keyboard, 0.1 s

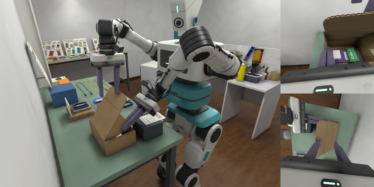R -147 277 647, -7 100 -5, -84 -8 -54, 58. L -88 416 583, -70 53 -48, -58 -4 81, 2. Base. Camera 519, -2 41 91, 100 4 0

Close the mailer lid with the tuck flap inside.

R> d5 f7 w3 L> x2
